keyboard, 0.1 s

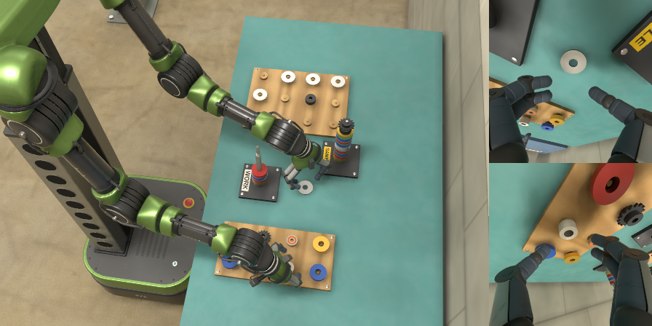R 34 1541 526, 29 88 37, -58 -14 80, 62, tips 0 -40 146, 12 39 147, -12 39 147. L 99 1558 788, 3 97 -25, 95 5 31, 50, tips 0 34 131, 12 -33 132, -12 -33 132. Base. Camera 1604, -5 87 48, 100 6 0

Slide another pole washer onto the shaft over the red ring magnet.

L> a1 f3 w1 e4
